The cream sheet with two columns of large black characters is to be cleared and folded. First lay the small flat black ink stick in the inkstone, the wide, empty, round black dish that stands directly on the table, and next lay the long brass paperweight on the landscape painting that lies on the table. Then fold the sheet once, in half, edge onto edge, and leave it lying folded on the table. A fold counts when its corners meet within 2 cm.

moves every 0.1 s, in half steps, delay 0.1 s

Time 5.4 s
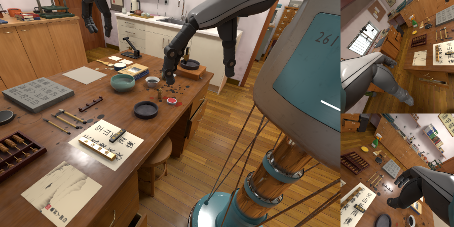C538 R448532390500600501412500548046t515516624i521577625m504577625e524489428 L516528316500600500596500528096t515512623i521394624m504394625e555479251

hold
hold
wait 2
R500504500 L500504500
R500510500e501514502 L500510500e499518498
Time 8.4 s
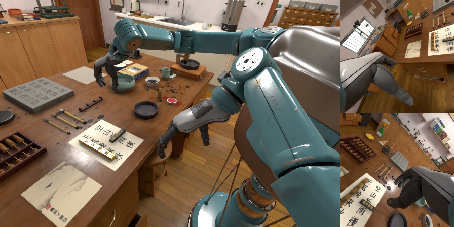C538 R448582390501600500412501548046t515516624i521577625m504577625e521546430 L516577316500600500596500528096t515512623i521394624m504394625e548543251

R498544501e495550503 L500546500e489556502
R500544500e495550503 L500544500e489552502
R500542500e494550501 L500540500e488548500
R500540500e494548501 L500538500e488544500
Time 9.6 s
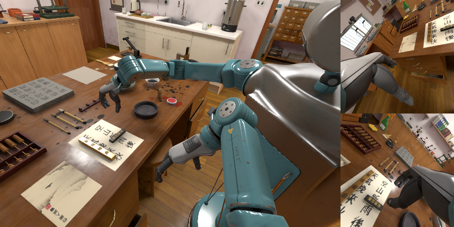C538 R448608390501600500412500548046t515516624i521577625m504577625e517578431 L516604316500600501596499528096t515512623i521394624m504394625e540570251

R500542500e492552502 L500542500e483532499
R500542500e492552502 L500542500e483530499
R500544500e492552502 L500544500e483530499
R500542500e492552502 L500542500e481530500
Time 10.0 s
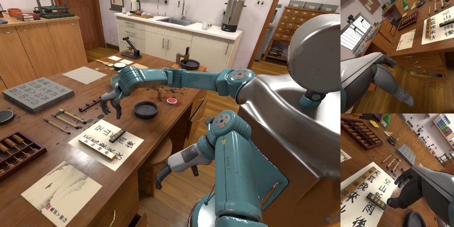C538 R448617390501600500412501548046t515516624i521577625m504577625e515589432 L516613316501600500596499528096t515512623i521394624m504394625e536577250

R500542500e492554502 L500542500e481530500
R500542500e491554501 L500542500e481530500
R500538500e491552501 L500538500e480528503
R501532502e491550501 L500532500e480526503
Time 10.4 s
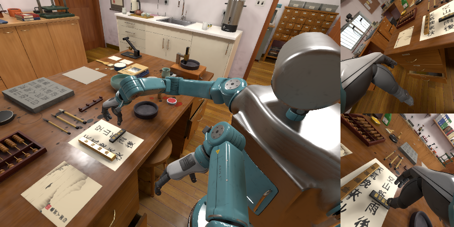C538 R448626390501600500412500548046t515516624i521577625m504577625e514600433 L516622316500600500596499528096t515512623i521394624m504394625e532583250

R500526500e490544499 L500526500e482524504
R502520499e493536500 L503520501e486516504
R502512499501500502500e496524498 L501512502
Re501514497
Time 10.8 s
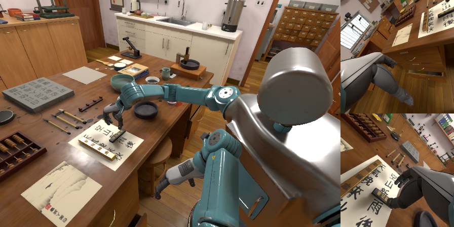C538 R448632390500600500412500548046t515516624i521577625m504577625e512610433 L516628316501600500596499528096t515512623i521394624m504394625e528588251

R500502500 L500502500
R500502500 L500502500498500501500
hold
L500502500
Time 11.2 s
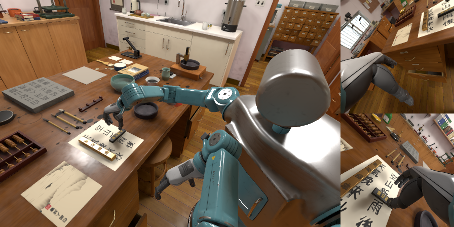C538 R448632390500600500412500548046t515516624i521577625m504577625e512611432 L516628316500600500596500528096t515512623i521394624m504394625e528588251

hold
Re500488507
Re499470514
R500500500e500458519
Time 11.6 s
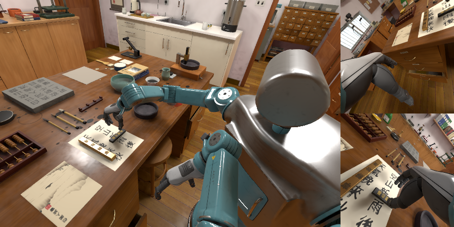C538 R448632390500600501412500548046t515516624i521577625m504577625e512610433 L516628316500600500596500528096t515512623i521394624m504394625e528588252

Re502456518
Re502456515
Re501458513
Re502460511
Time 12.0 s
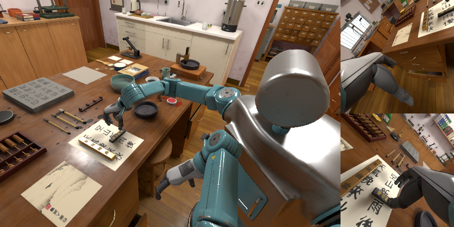C538 R448632390500600501412499548046t515516624i521577625m504577625e512601436 L516628316500600500596500528096t515512623i521394624m504394625e528588252

Re501462509
Re502462508
Re500464504
hold
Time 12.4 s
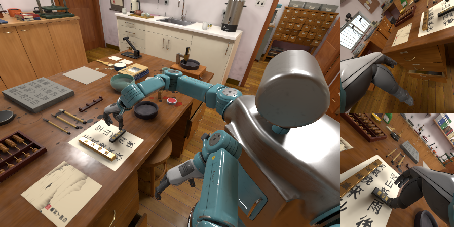C538 R448632390500600501412500548046t515516624i521577625m504577625e512593438 L516628316500600500596500528096t515512623i521394624m504394625e528588252

hold
hold
R503510501
R503522501
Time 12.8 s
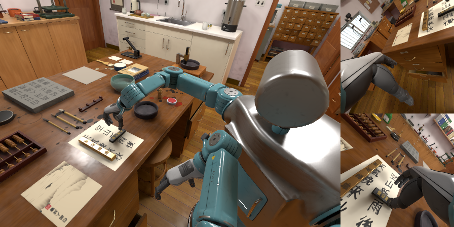C538 R448632390500600500412500548046t515516624i521577625m504577625e512590438 L516628316500600500596500528096t515512623i521394624m504394625e528588252

R503536501498498501500e506504506
R506542501
R506544501
R504546500499498498500
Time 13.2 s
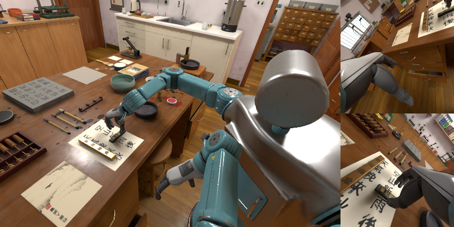C538 R449640391499600500412500547046t515516624i521577625m504577625e513591439 L516628316500600500596500528096t515512623i521394624m504394625e528588252

R502540499
R501532502500500500500
R501524502
R500516500
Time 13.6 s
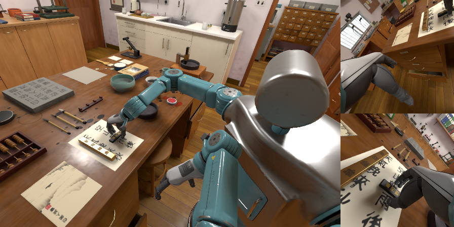C538 R449647391500600500412500547046t515516624i521577625m504577625e514594440 L516628316500600500596500528096t515512623i521394624m504394625e528588252

hold
R500512500
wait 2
R502504499t500505500i500496500m500496500
R502496499
Ri500496500
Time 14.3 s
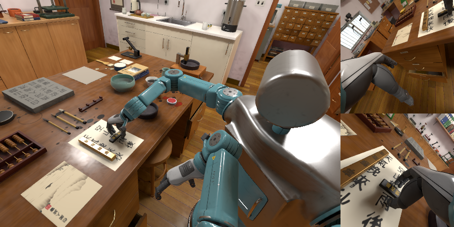C538 R449647391500600500412500547043t515518624i521576625m504576625e514594440 L516628316500600500596500528096t515512623i521394624m504394625e528588252

R500496500t500504500i500496500m500496500
Ri500496500m500496500
Rt500503500i500496500m500496500
Rt500503500i500496500m500496500
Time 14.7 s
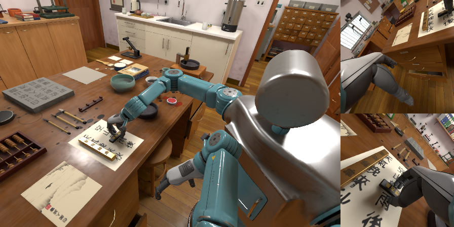C538 R449647391500600500412500547033t515522624i521571625m504571625e514594440 L516628316500600500596500528096t515512623i521394624m504394625e528588252

Rt500503500i500496500m500496500
Rt500503500i500496500m500496500
Rt500504500i500496500m500496500
Ri500496500m500496500
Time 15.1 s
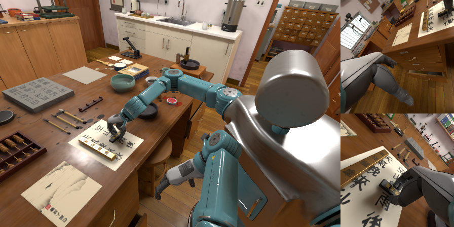C538 R449647391500600500412500547026t515525624i521566625m504566625e514594440 L516628316500600500596500528096t515512623i521394624m504394625e528588252

Rt500504500i500496500m500496500
Rt500499500i500501500m500496500
Rt500502500i500499500m500500499
Rt500507498i500496498m500500499
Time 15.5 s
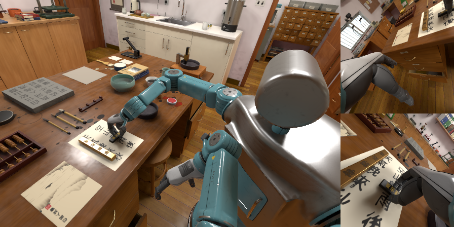C538 R449647391500600500412500547022t515526624i521564625m504563625e514594440 L516628316500600500596500528096t515512623i521394624m504394625e528588252

Rt501513497i500493498m500499499
Rm500497499
Ri500493498m500496499
hold
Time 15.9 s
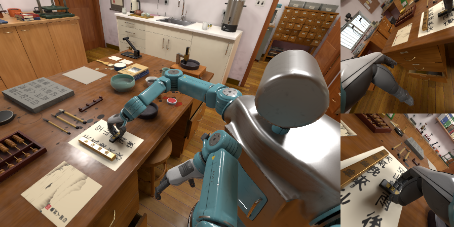C538 R449647391500600500412500547020t515529624i521563625m504564625e514594440 L516628316500600500596500528096t515512623i521394624m504394625e528588252

hold
hold
hold
R500486500
R501470502
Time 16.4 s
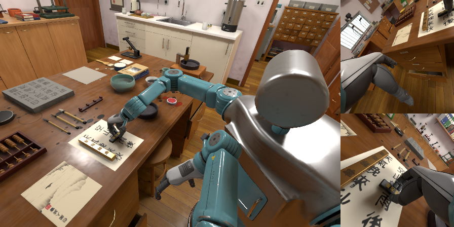C538 R450647391500600500412500547020t515529624i522563625m504563625e514594440 L516628316500600500596500528096t515512623i521394624m504394625e528588252

R503452505500492500500
R507444512500484500500
R518444533500476500500
R528450553500470500500
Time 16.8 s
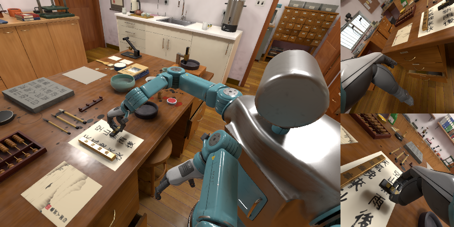C538 R451637393500600500408500540020t515529624i522563625m504563625e516591442 L516628316500600500596500528096t515512623i521394624m504394625e528588252

R536470567500466500500
R539488570500464500500
R540498572500464500500
R539500570499464498500
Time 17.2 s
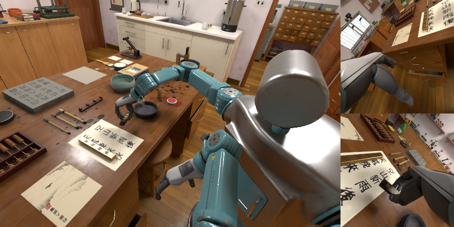C538 R459631408499600500401500513020t515529624i522563625m504563625e537587456 L516628316500600500596500528096t515512623i521394624m504394625e528588252

R539500570499464498500
R539500570500464500500
R541500574502462499500e584494519
R543500577502464499500e572500510
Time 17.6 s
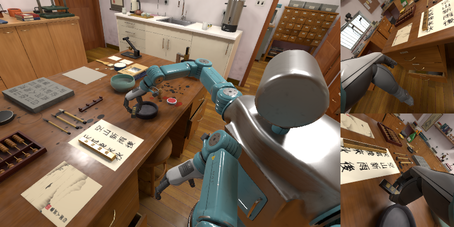C538 R467631421500600499401500490020t515529624i522563625m504563625e552585460 L516628316500600500596500528096t515512623i521394624m504394625e528588252

R543500577500466500500
R541504574500470500500
R535506565500478500500
R530512552500488500500
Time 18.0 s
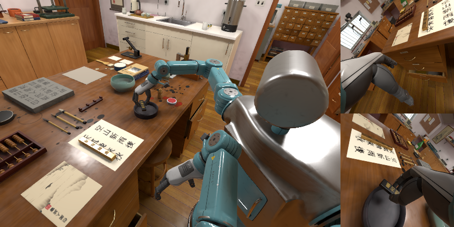C538 R475632437500600499405500467020t515529624i522563625m504563625e566585462 L516628316500600500596500528096t515512623i521394624m504394625e528588252

R517518532
R508520514
R503514505502500499500
hold
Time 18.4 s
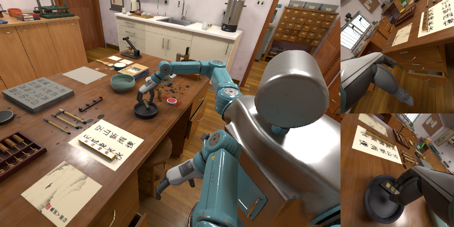C538 R479635443500600499407500464020t515529624i522563625m504563625e571585462 L516628316500600500596500528096t515512623i521394624m504394625e528588252

R500500500
hold
R500502500
R500516500
R500530500
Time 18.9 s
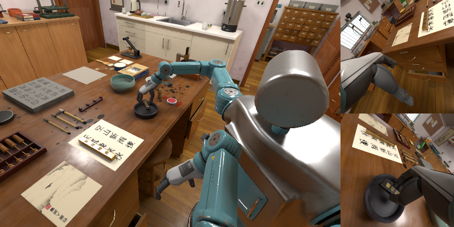C538 R479636443500600500407500464020t515529624i522563625m504563625e571585462 L516628316500600500596500528096t515512623i521394624m504394625e528588252

R500536500
R500536500
R500528500
R500518500
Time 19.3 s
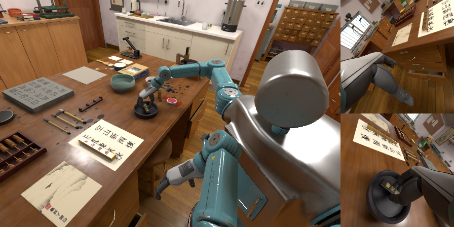C538 R479643443500600500407500464020t515529624i522563625m504563625e571585462 L516628316500600500596500528096t515512623i521394624m504394625e528588252

R500508500
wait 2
Rt501505499i499496499m500498499
R500500500t500499500i500500501m500499500
R500498500i500501500m500501500
R500496500t500499500i500502500m500502500
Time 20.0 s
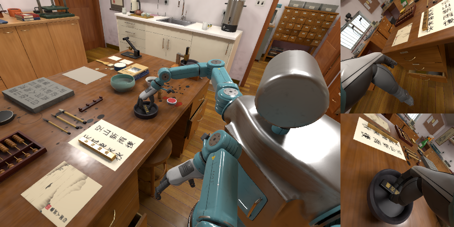C538 R479645443500600500407500464021t515528624i521563625m504563625e570585462 L516628316500600500596500528096t515512623i521394624m504394625e528588252

R500484500t500498500i500502499m500503500
R499470498t500497500i500503500m500503500e503506501
R496452493t500492500i500509500m500509500
R490442483t500489500i500513500m500513500
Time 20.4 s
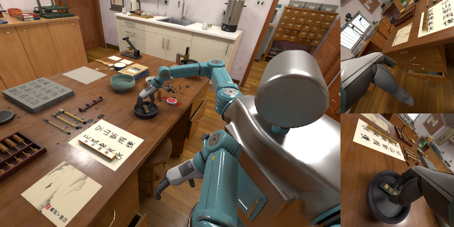C538 R479641443500600500407500464026t515525624i521566625m504566625e571585462 L516628316500600500596500528096t515512623i521394624m504394625e528588252

R474446457500498500500i500511500
R458458432500496500500
R448476415500488500500
R443492411500480500500
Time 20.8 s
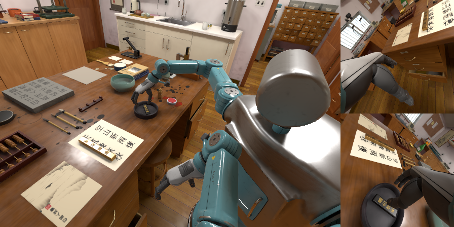C538 R472630432500600500408500462049t515515624i521579625m504579625e561585462 L516628316500600500596500528096t515512623i521394624m504394625e528588252

R441498407500474500500
R442500406500472500500
R442500406500468500500
R441500407500466500500
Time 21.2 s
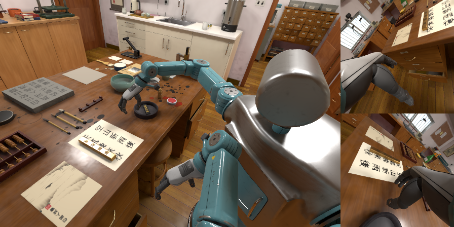C538 R461629415501600500415500447049t515514624i522579625m504579625e546586459 L516628316500600500596500528096t515512623i521394624m504394625e528588252

R441500407498466501500
R442500406498468501500
R442500406501468502500e411502440
R443500408501468502500
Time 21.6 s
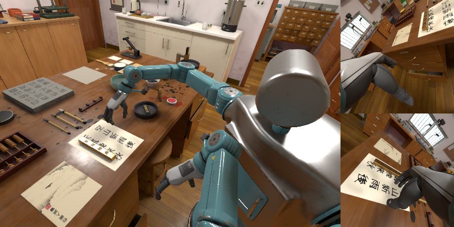C538 R449629396501600499430500428050t515514624i522579625m504579625e526588450 L516628316500600500596500528096t515512623i521394624m504394625e528588252

R444500413501472502500
R447502418498476501500
R457506430498482501500
R466512446500488500500
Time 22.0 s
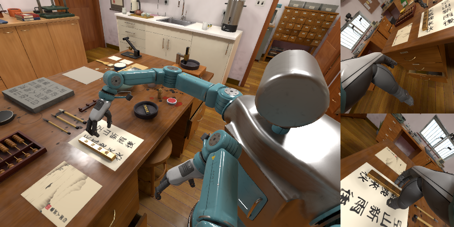C538 R436630375501600500449500414050t515514624i522579625m504579625e506589431 L516628316500600500596500528096t515512623i521394624m504394625e528588252

R479518466501494502500
R490520483
R497514495
hold
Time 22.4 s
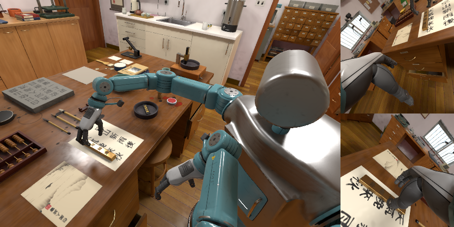C538 R432633369501600500452500412050t515514624i522579625m504579625e503590426 L516628316500600500596500528096t515512623i521394624m504394625e528588252

hold
hold
hold
hold
R500514500
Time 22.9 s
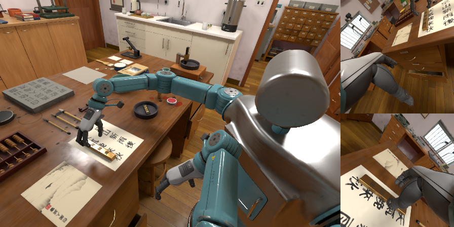C538 R432633368500600500452500412050t515514624i522579625m504579625e503591426 L516628316500600500596500528096t515512623i521394624m504394625e528588252

R500528500
R501540502
R503544501
R503538501
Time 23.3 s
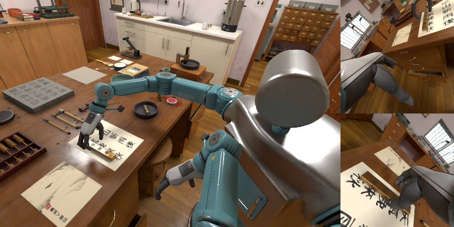C538 R432641369500600500452500412050t515514624i522579625m504579625e503594426 L516628316500600500596500528096t515512623i521394624m504394625e528588252

R500532500
R500522500
R500516500
Re500496500
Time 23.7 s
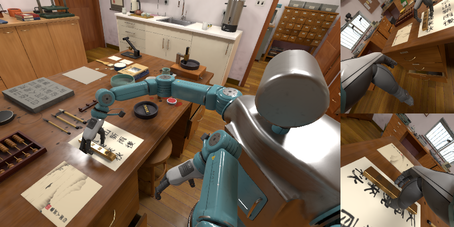C538 R432646369500600500452500412050t515514624i522579625m504579625e503596426 L516628316500600500596500528096t515512623i521394624m504394625e528588252

hold
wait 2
Rt500504500i500497500m500497500
R500500500t500506500i500495500m500495500
hold
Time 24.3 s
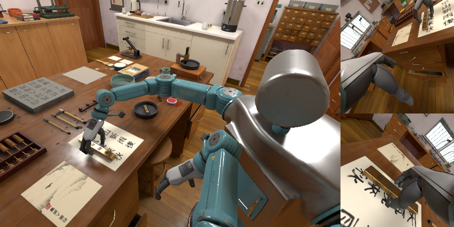C538 R432646369500600500452500412049t515515624i521578625m504579625e503595426 L516628316500600500596500528096t515512623i521394624m504394625e528588252

Rt500504500i500495500m500495500
Rt500504500i500496500m500495500
Ri500496500m500495500
Rt500504500i500496500m500495500
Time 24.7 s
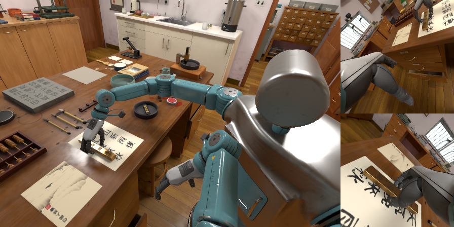C538 R432646369500600500452500412036t515521624i521572625m504572625e503595426 L516628316500600500596500528096t515512623i521394624m504394625e528588252

Rt500504500i500496500m500495500
Rt500504500i500496500m500495500
Rt500504500i500496500m501500500
Rt500504500i500496500m500501500
